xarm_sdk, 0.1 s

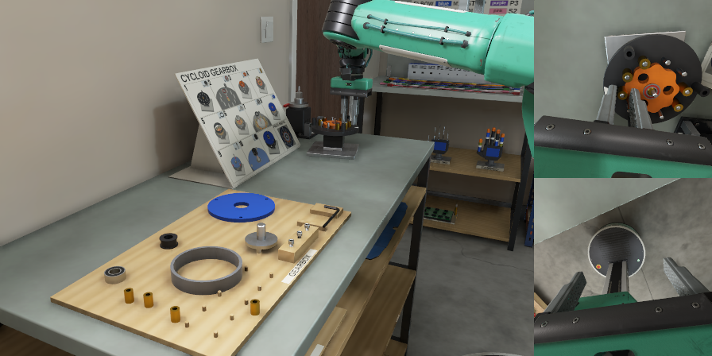R 347 -140 377, 0 1 -100, 0 -100 -1, 110. L 636 -89 102, 0 0 -100, 99 16 0, 19. Base. Camera -23 1126 403, 59 -74 -33, -78 -62 0
right.set_servo_cartesian([347.0, -139.7, 377.1, -179.3, 0.1, 0.0])
right.set_gripper_position(850)
left.set_servo_cartesian([636.2, -89.5, 102.0, -179.8, -0.2, 98.9])
left.set_gripper_position(145)
base.move(0.0, 0.0, 0.0)

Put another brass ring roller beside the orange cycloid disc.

right.set_servo_cartesian([346.8, -139.8, 377.1, -179.3, 0.1, 0.0])
left.set_servo_cartesian([635.3, -89.6, 106.4, -179.9, -0.2, 98.9])
left.set_gripper_position(207)
